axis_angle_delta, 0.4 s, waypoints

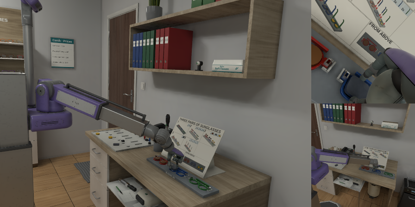R 613 -516 41, -1 0 -100, 100 -2 -1, 15, tips 15 21 123, 15 69 123, 7 33 70, -8 29 65, -17 31 56. Base. Camera -260 -1534 618, 57 81 -15, 82 -57 4

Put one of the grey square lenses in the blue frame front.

position: 0.1 0.0 0.7; gripper: 2.2; thumb: 0.0 -0.5 0.0; index: 0.0 0.6 0.0; middle: 0.0 0.0 0.2; ring: 0.0 0.0 0.1; little: 0.0 0.0 0.2
base: 0.0 0.0 0.0
